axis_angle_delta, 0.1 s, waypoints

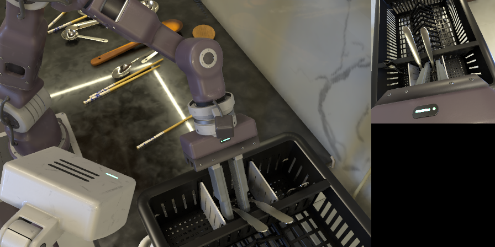R 377 -371 252, -1 -56 -83, -100 1 1, 19. Camera 166 -632 881, 27 57 -78, 90 -43 -1

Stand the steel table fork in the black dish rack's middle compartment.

position: 0.0 -0.1 0.1; rotation: 0.66 -0.73 -0.17 0.4
